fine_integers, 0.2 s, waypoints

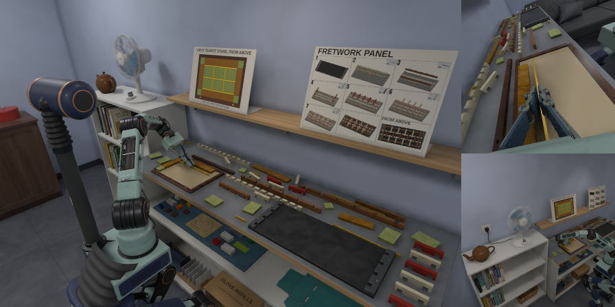R 477 220 26, 4 -79 -61, -100 0 -6, 5. Base. Camera -298 -830 694, 64 63 -43, 68 -73 -4
47670,22031,2610,16658,-17123,8871,510,0,0,0

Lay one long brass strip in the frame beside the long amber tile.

47671,22141,2410,16681,-17134,8859,42,0,12,0
